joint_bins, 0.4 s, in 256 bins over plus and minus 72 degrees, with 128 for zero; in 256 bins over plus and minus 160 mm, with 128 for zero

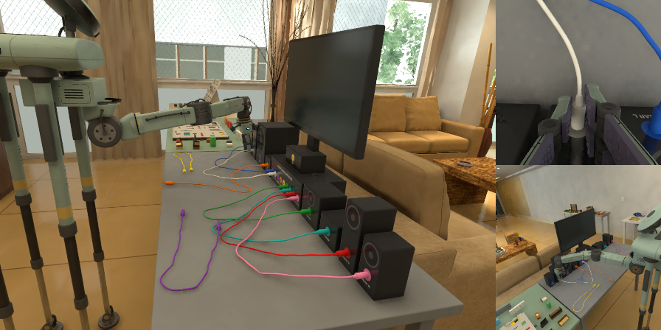R joints -11 98 -97 44 93 -84 53, 850 375 55, 17 1 -98, -3 100 0, 12. Torso joints 587. Base. Camera 472 -1157 487, 23 92 -32, 97 -23 4

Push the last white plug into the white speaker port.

130 128 128 132 128 128 131 58 128 128 128 128
